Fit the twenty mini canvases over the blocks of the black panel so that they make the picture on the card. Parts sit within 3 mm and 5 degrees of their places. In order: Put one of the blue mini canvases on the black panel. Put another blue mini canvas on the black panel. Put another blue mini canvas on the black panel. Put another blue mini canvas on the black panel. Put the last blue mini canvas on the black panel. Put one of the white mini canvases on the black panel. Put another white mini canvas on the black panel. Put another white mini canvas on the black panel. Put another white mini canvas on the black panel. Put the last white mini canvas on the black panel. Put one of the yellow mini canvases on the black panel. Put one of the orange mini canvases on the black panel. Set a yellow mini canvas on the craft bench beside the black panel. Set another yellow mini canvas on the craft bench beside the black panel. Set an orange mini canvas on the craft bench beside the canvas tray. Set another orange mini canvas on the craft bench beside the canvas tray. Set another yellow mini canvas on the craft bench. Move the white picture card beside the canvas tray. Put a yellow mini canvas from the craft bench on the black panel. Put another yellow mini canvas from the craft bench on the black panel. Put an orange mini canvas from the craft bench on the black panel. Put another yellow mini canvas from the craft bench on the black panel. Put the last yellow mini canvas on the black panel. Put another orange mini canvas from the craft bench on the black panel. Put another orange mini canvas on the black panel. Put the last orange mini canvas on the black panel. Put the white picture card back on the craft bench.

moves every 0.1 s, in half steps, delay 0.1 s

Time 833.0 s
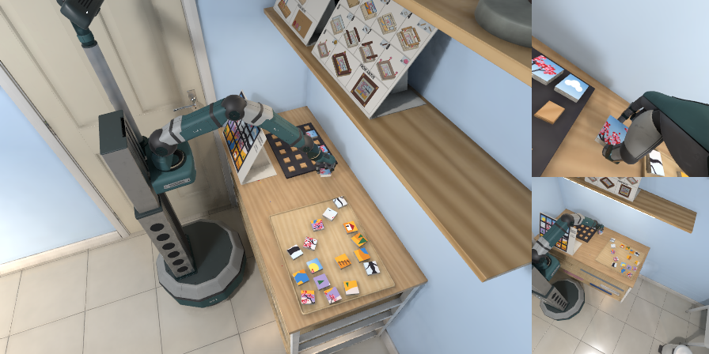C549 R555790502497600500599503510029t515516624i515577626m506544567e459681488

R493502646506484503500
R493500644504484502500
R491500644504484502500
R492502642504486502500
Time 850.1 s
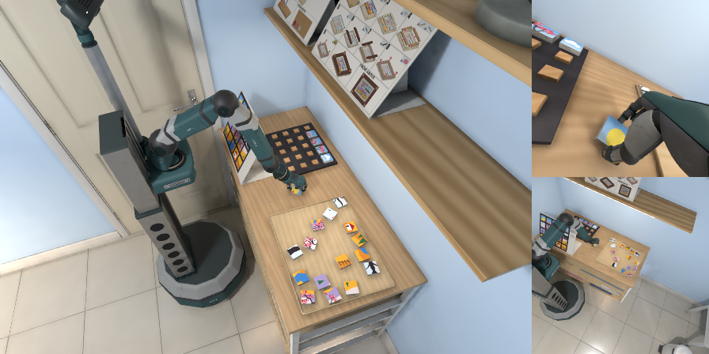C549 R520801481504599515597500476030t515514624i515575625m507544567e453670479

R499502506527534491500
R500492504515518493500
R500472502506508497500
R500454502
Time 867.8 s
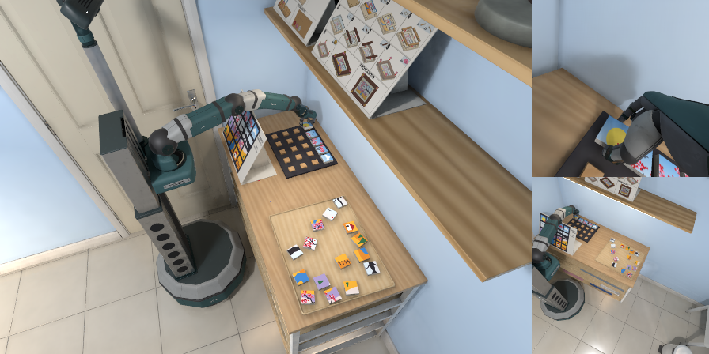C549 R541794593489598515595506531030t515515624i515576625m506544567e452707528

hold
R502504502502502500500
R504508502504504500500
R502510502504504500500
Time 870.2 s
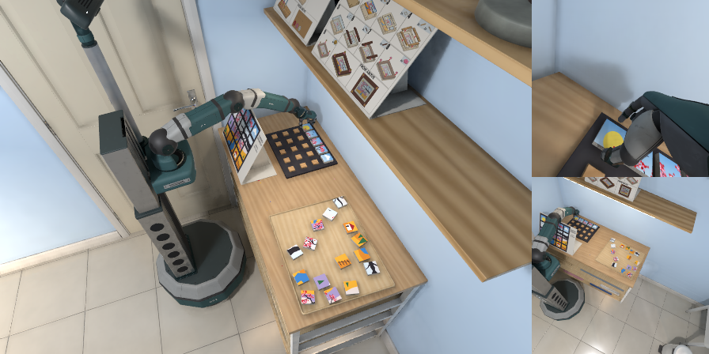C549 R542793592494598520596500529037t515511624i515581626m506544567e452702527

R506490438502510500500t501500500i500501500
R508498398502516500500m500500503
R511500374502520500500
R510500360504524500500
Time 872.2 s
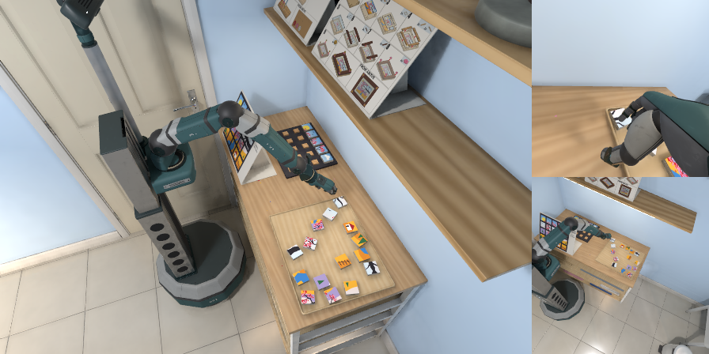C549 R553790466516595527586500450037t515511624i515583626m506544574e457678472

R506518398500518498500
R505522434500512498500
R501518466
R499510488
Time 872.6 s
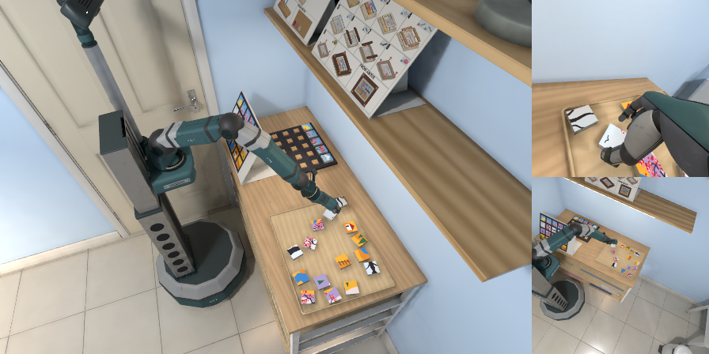C549 R554793445520594526579500439037t515511624i515583626m506544574e457683462

hold
hold
hold
R500512500
R500524500
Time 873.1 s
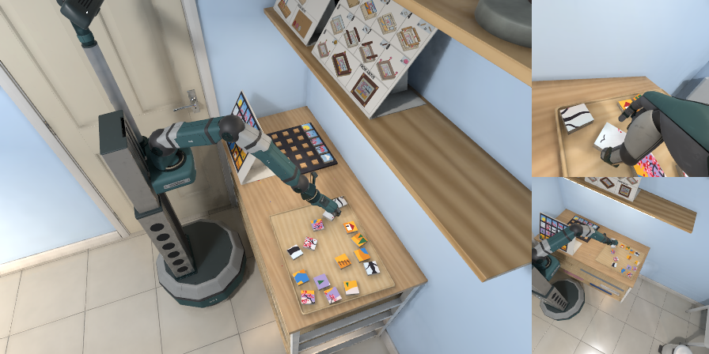C549 R554794444520595526579500438037t515511624i515583626m506544574e458684462

R500532500
R500528500
R498518500
hold
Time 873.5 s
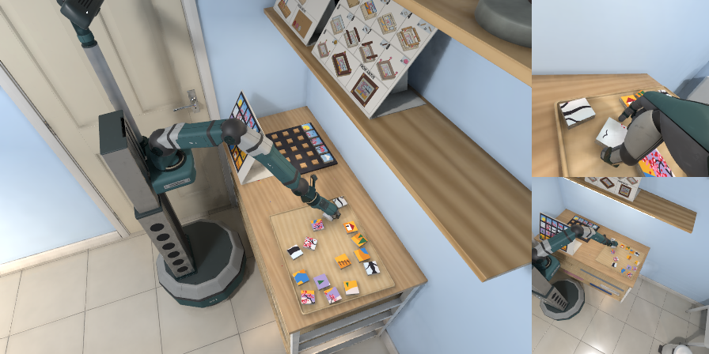C549 R554800444520595526579500438037t515511624i515583626m506544574e459688461

hold
Rt500505500i500495500
Ri500490500
Ri500496500
Rt500504500i500495500
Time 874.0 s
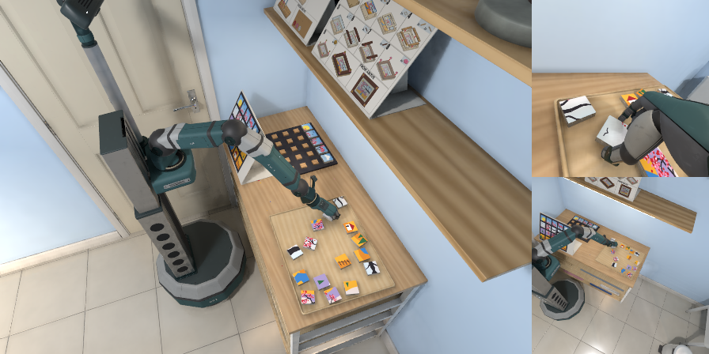C549 R554801444520595525579500438032t516514624i515579626m506544574e459689461

Rt500503500
Rt500504500i501494499m500500497
R500500500502502498500
R500500500507510495500t500506499i500493499m500500497
R498502498513518489500i500494499m500500497
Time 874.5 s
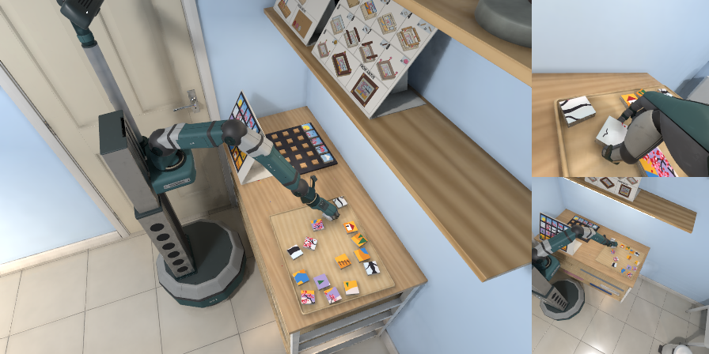C549 R554801444521594526578500438030t515515624i515576625m506544572e459689461

R494502497522530478500m500500497
R490504497530538467500m500500497
R490506499532540459500
R490508499530534459500m500500498
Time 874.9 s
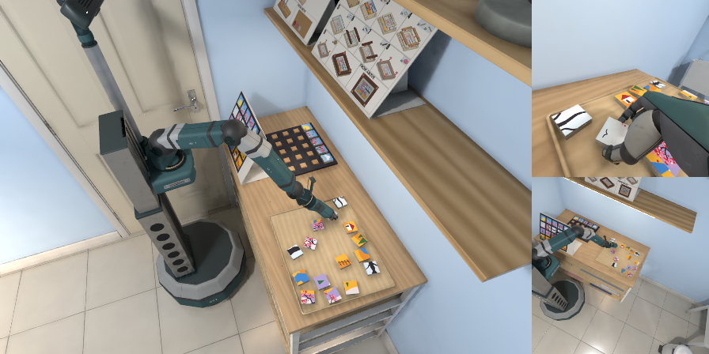C549 R554801444540586533565499424030t515515624i515576625m506544569e459689461

R494508499524524466500
R496506500514514477500
R498502500507506489500
hold
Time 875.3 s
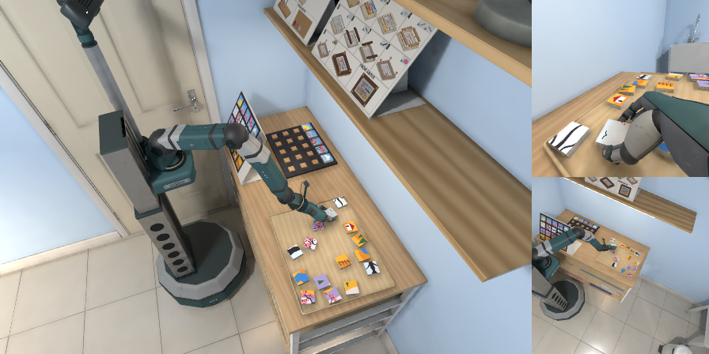C549 R554801444564567537550500413030t515515624i515576625m506544567e460692460

R500500500
hold
Rt500504500i500496500
Rt500501500i500499500
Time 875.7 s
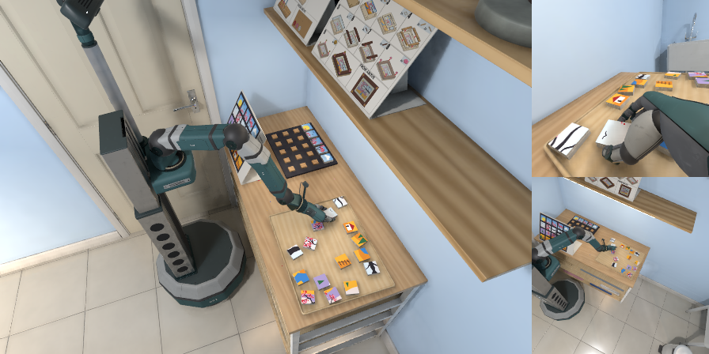C549 R554801444566566537549500413030t515515624i515576625m506544567e460693460

Rt500499500i500501500
Rt500497500i500503500
Rt500495500i500505500
Rt500496500i500504500
Rt500498500i500504500m500500503
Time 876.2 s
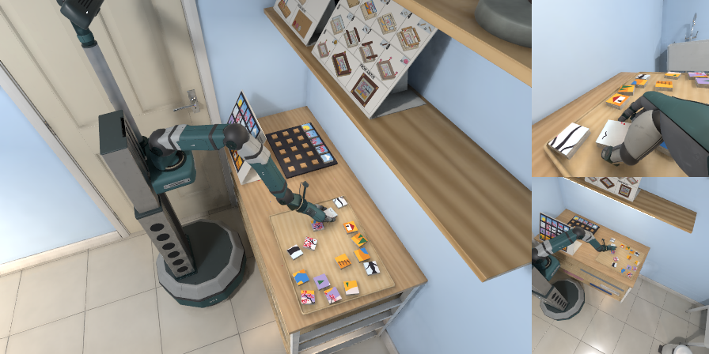C549 R554801444565566537549500413034t515512624i515579625m506544567e460693460

Rm500500505
R500498500t500501500m500500506
R500488500
R500478500m500500503
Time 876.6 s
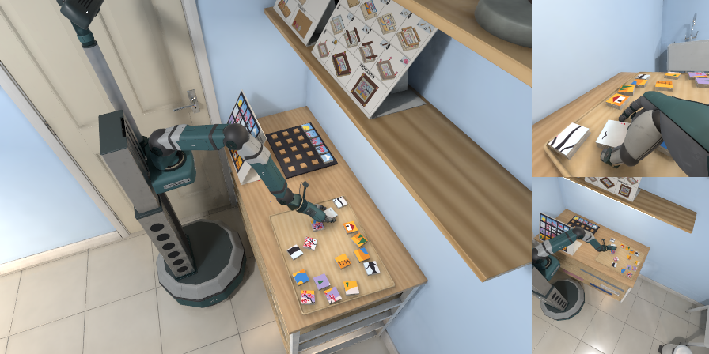C549 R554801444565566537549500413038t515510624i515583625m506543571e460693460

R500470500498498502500
R502470500495496508500
R504478500488488521500
R506488503479478532500
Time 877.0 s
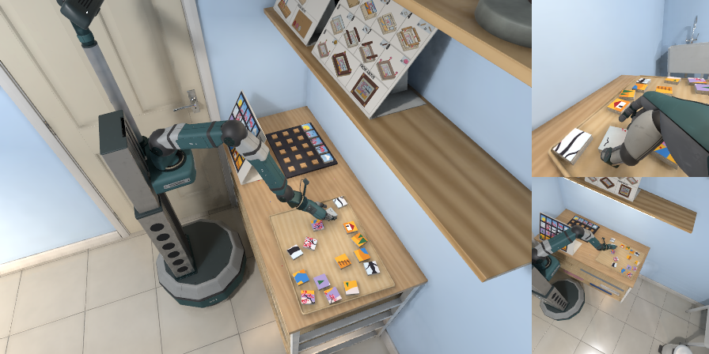C549 R554796443564568537550500414037t515511624i515583625m506543574e459688460

R508494503470468539500
R510494503466460543500
R510494503462452540500
R510494505458444538500
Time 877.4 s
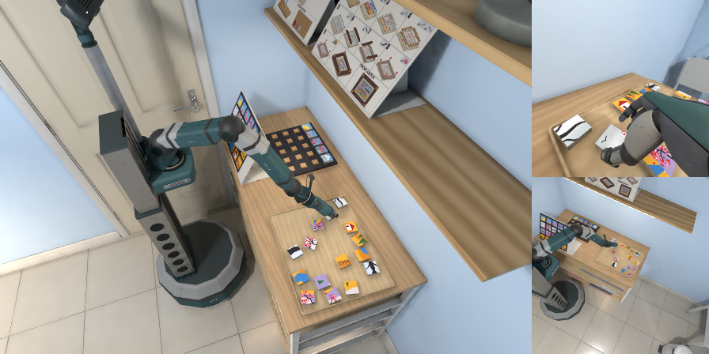C549 R554795444536587532567499426037t515511624i515583625m506543574e458684461

R507496507455436532500
R507498509451430527500
R505498509448426519500
R503500510446424513500
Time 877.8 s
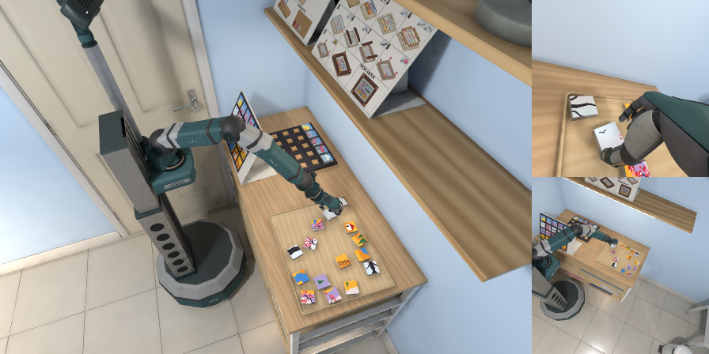C549 R554795444505599510592499462037t515511624i515583625m506543574e459686463

R499502512445426504500
R497502512444428498500
R495502510444436492500
R493504509447444487500
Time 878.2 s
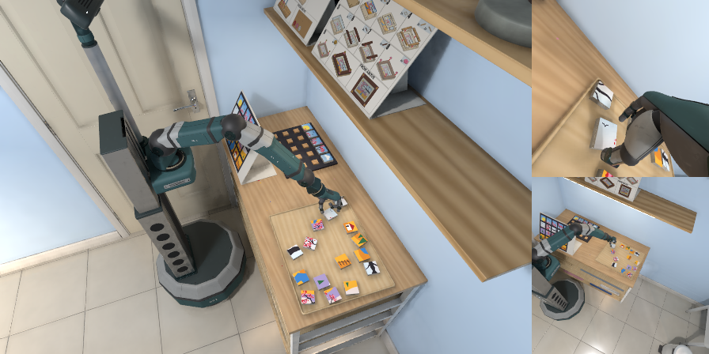C549 R555795445505596472599499514037t515511624i515583625m506543574e459686465

R493506507453456483500
R493506505461466484500
R496510502475480489500
R498516500488492495500
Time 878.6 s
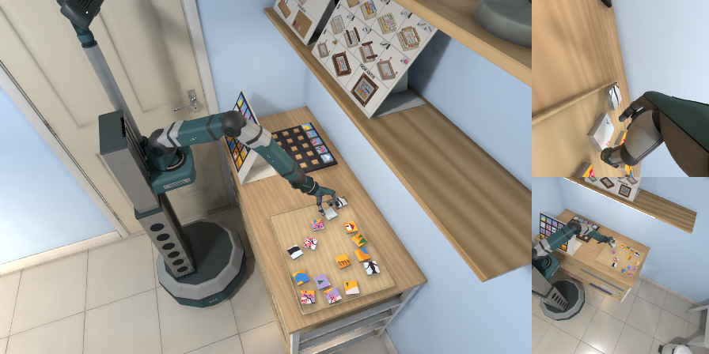C549 R554795445527581448589500546037t515511624i515583625m506543574e459684467

R500524500496498498500
R500530500
R500522500
R500512500
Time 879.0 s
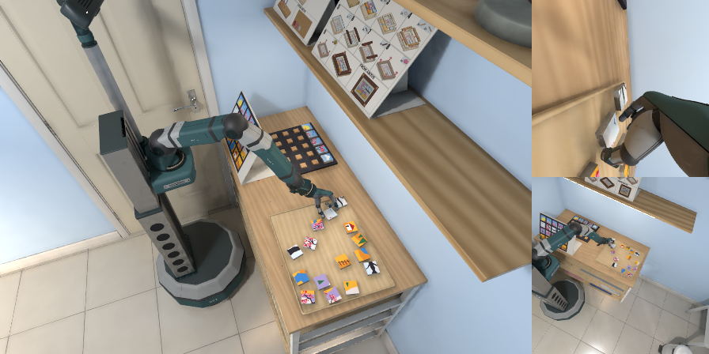C549 R554799445532577444587500550037t515511624i515583625m506543574e460687467

hold
hold
hold
Rt500505500i500495500
hold
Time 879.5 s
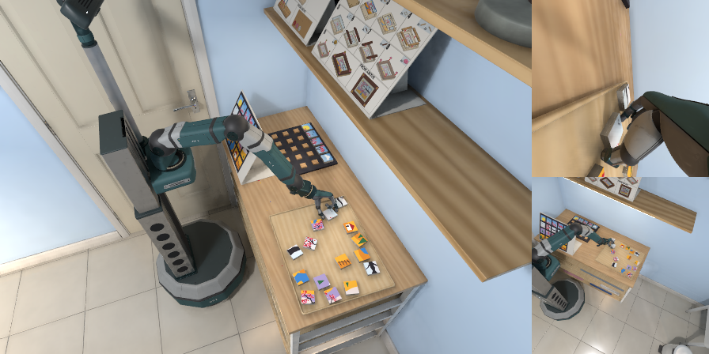C549 R554801445532577444587500550037t515511624i515583625m506543574e461689467

Ri500495500
Rt500504500i500495500
Rt500499500i500498500
Rt500503500i501496500m500500499
Rt500505500i501495500m500500497
Rt501507500
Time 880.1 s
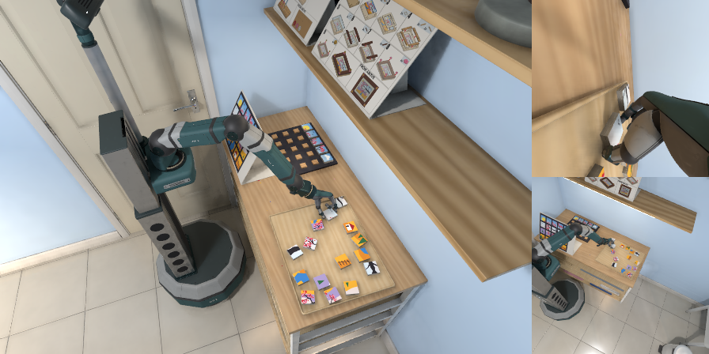C549 R554801445532577445587500550031t515515624i515577626m506543574e461689467

R500500500504502502500i501494499m500500497
R500498502510506505500m500500497
R502498502519514508500m500500497
R504496504531526513500m500500497
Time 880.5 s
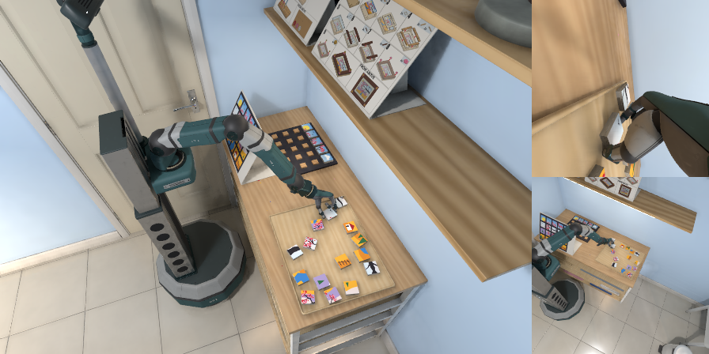C549 R554801445528580447588500547029t515515625i515576625m506544570e460688467

R504494504541536516500
R503494506547544515500
R504496504549552511500
R502498504550558507500
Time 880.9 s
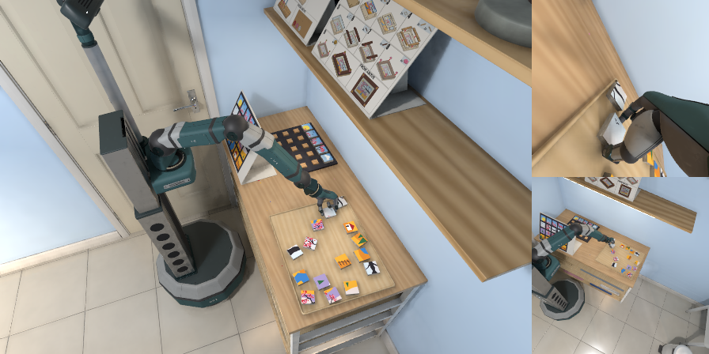C549 R554800447508594468598499521030t515515625i516576625m506544567e460688467

R500498504550562501500
R498498504549566495500
R498500504547566489500
R496502504548566485500
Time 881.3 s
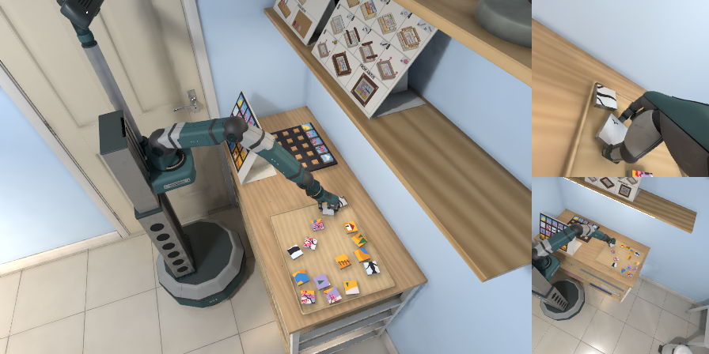C549 R553800449501600502597499476029t515515625i516576625m506544567e460689465

R493502505542558482500
R492502503534546481500
R494498503522530486500
R498492502511514493500
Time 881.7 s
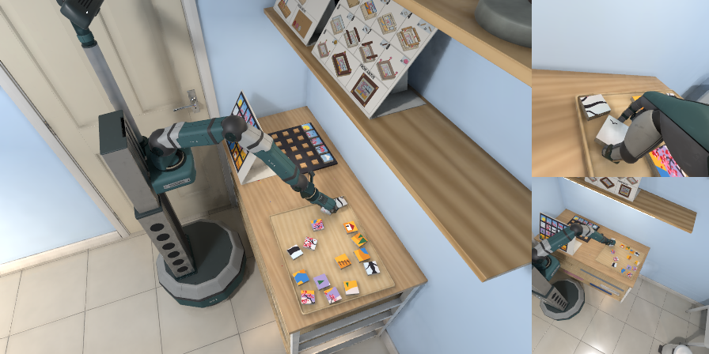C549 R553801451518595526582500442029t515515625i516576625m506544567e459687465

R500472500504504496500
R500448500
R497442514500498500500
R492460537500492502500
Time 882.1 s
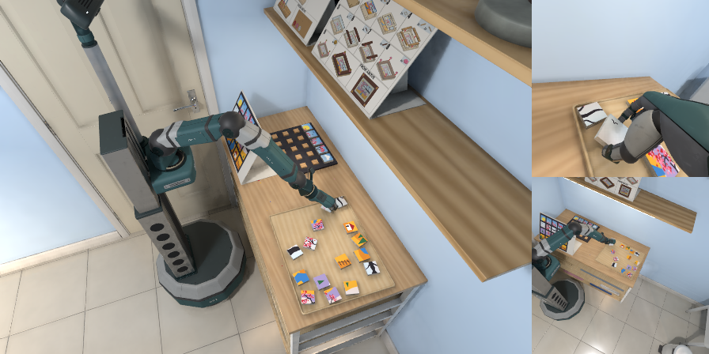C549 R553793451522594528579500439029t515515625i516576625m506544567e458683465

R487484571498486504500
R481496605498480504500
R477498628498476504500
R476500638498472504500
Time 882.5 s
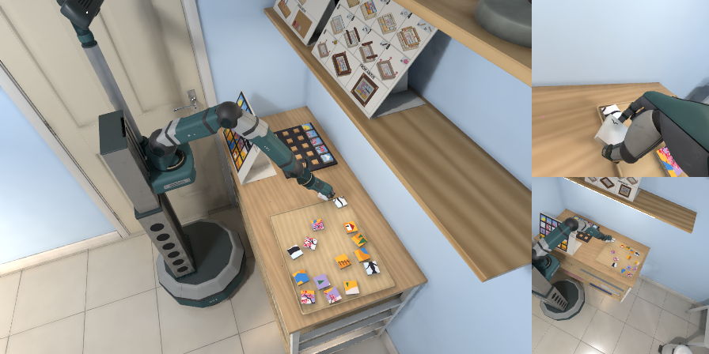C549 R549790467517594529585501448030t515515625i516576625m506544567e456676471

R476500642498472504500
R475500644498470504500
R475498644496470504500
R473500644496470504500
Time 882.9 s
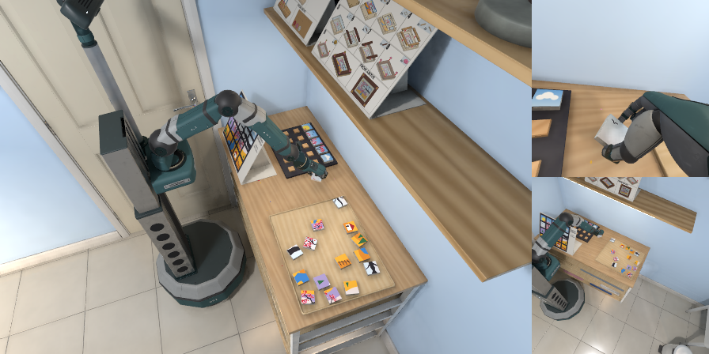C549 R544790496509595529594501466030t515515625i516576625m506544567e455673483

R473500644498470504500
R473500644498470502500
R475500644498470502500
R473500644496470502500
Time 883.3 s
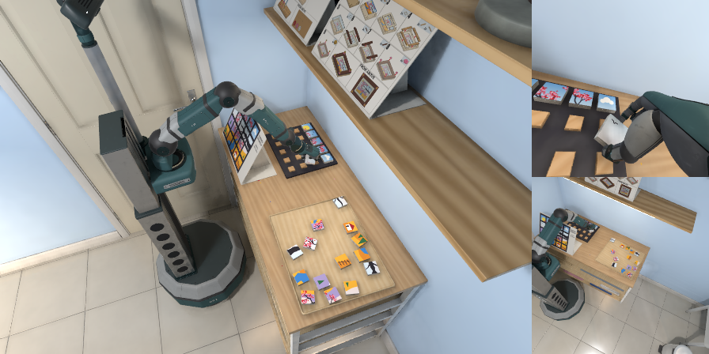C549 R538790524501596527599502487030t515515625i516576625m506544567e453672496

R473500646496470504500
R473498644496472502500
R473498644496472502500t502506499i500495500m500501499
R471500644496472500500
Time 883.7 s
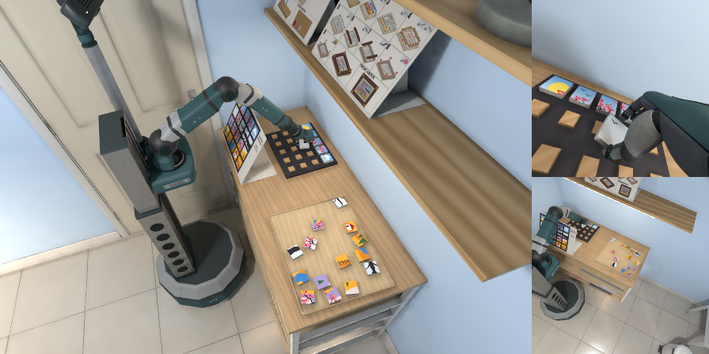C549 R533790553494597523600504508030t515515625i516576625m506544567e451675509

R472502642496472500500
R472508634496474500500
R479514610498480500500
R484522575498486500500
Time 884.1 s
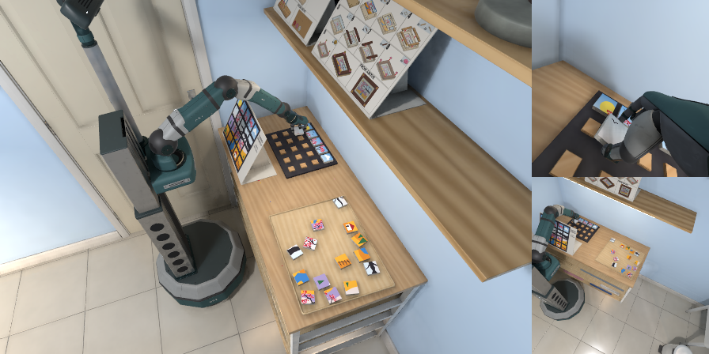C549 R528791580490598518596505527030t517516624i515577626m506545566e448682522

R490522541
Rt499506499i500494499
R498504504
R500500500
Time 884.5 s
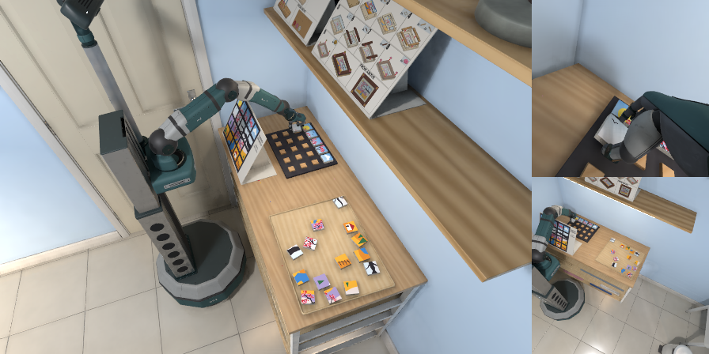C549 R526794587489598517595505531030t517516624i515577626m506545566e448688527

R500502500500500500500
hold
hold
R502502496498498498500
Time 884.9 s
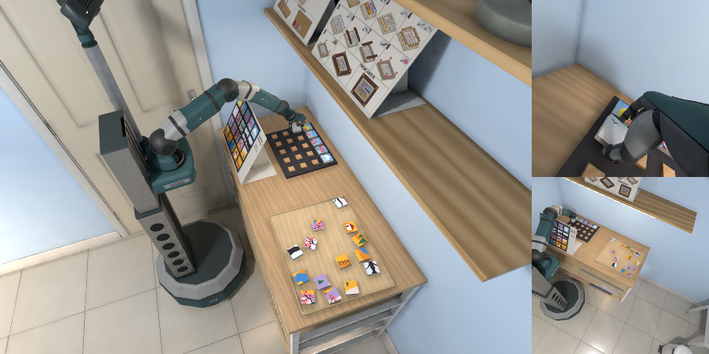C549 R526795588489598517595505531030t516516624i515577625m506545566e448688527

R507506495496496498500
R507510495
R502512498
R496510500
